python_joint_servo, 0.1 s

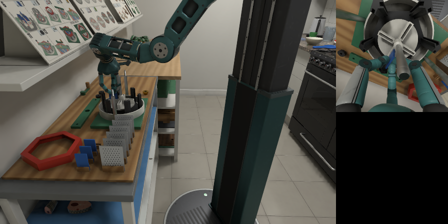R joints 42 28 70 -41 -84 -107, 383 -375 134, -2 -4 -100, 42 91 -4, 6, tips 0 -16 153, 8 5 152, -8 5 152. Torso joints 836. Base. Camera 525 600 527, -35 -81 -47, -92 40 0
arm.servo_j([0.728, 0.480, 1.214, -0.710, -1.470, -1.871])
arm.gripper.move(0.006)
arm.move_thumb(0.000, -0.016, 0.153)
arm.move_index(0.008, 0.005, 0.152)
arm.move_middle(-0.008, 0.005, 0.152)
torso.move(0.836)
base.move(0.000, 0.000, 0.000)

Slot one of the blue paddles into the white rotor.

arm.servo_j([0.728, 0.480, 1.221, -0.709, -1.475, -1.875])
arm.gripper.move(0.025)
arm.move_thumb(0.000, -0.026, 0.152)
arm.move_index(0.019, 0.011, 0.152)
arm.move_middle(-0.020, 0.012, 0.152)
